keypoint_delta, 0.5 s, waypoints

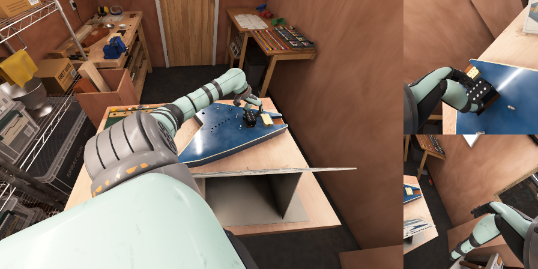R 284 30 124, 0 100 0, 87 0 50, 81, tips 13 -10 103, 18 89 104, 3 90 105. L 217 520 564, 0 100 -1, -100 0 -8, 33, tips 13 -16 105, 20 -61 105, 6 -61 105. Base. Head 60 49. Camera 603, 0 75 66, 100 0 0

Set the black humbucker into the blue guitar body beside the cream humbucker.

R500500500499499500499500500 L500500500514501501486501498t501479495i499510497m500511496 B500500500 E499499
